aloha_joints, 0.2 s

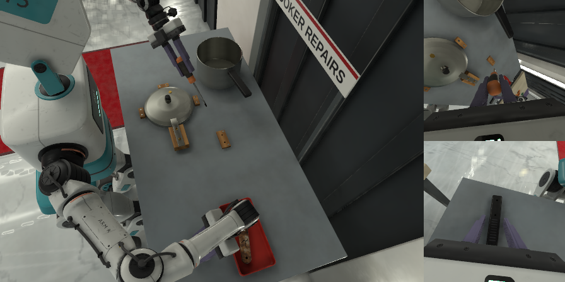R joints 108 64 -128 89 -74 103 -167, 318 -452 26, -57 -7 -82, -12 99 0, 52. L joints 135 61 -123 119 -54 43 100, 452 112 236, 30 -66 -69, 71 -33 62, 29. Torso joints 267. Base. Camera 301 -604 971, 17 48 -86, 95 -30 2
[2.362, 1.068, -2.144, 2.083, -0.935, 0.750, 1.739, 0.23, 1.880, 1.123, -2.231, 1.553, -1.283, 1.792, -2.917, 0.41, 0.267, 0.000, 0.000, 0.000]

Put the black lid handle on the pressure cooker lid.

[2.362, 1.069, -2.144, 2.084, -0.935, 0.750, 1.739, 0.15, 1.866, 1.126, -2.233, 1.554, -1.287, 1.778, -2.920, 0.41, 0.267, 0.000, 0.000, 0.000]
